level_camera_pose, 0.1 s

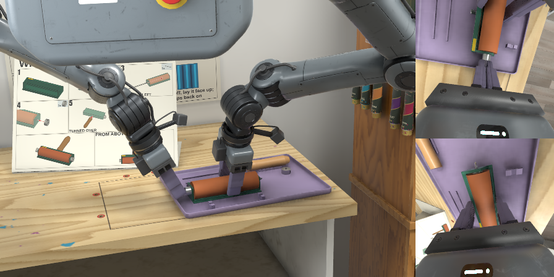R 24 566 1341, -13 92 36, 28 39 -88, 50. L -91 570 1308, 41 90 14, 31 0 -95, 6. Base. Camera 1444, -1 33 94, 100 4 0
R506642585487592536528539412050 L477643577541590514531500405006 B500500500

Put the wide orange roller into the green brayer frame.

R506641585487592536528539412055 L477642577542590514531500405008
